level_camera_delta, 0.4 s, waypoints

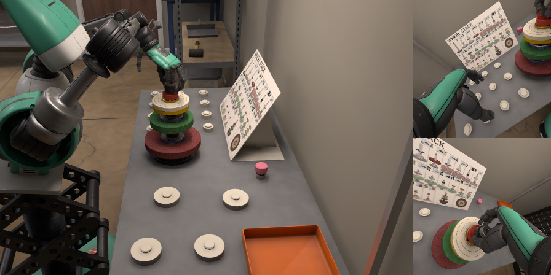R -116 526 1155, 0 100 0, 92 0 -39, 34, tips 23 24 124, 24 73 125, 6 74 125, -10 40 63, -22 40 56. L -217 576 1429, -1 99 -17, -100 0 4, 80, tips 15 1 124, 24 -94 125, 6 -95 125, -10 -40 66, -22 -39 59. Base. Camera 1574, 0 53 85, 100 0 0

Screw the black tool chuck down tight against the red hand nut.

R498500499500496500511t492493500i500504501m500502500r500500503l500500502 L499499499500500500499t500500500i500500500m500500500r500500500l500500500 B500500500
